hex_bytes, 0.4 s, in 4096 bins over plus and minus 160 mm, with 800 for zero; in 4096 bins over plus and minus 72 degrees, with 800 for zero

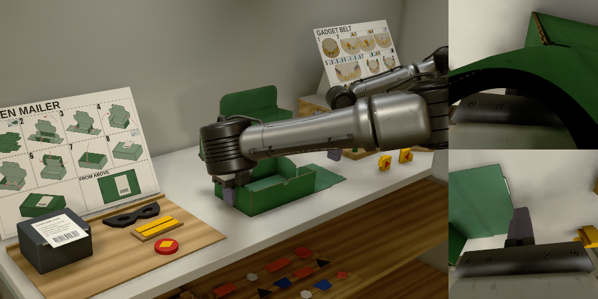R 343 626 1497, 0 100 0, 79 0 61, 0. L 34 652 1259, 0 100 1, 79 0 61, 9. Base. Camera 673, 1 38 93, 100 -2 0

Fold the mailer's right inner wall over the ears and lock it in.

7DF7F088B800800800FFF800800800800800800F48800800800
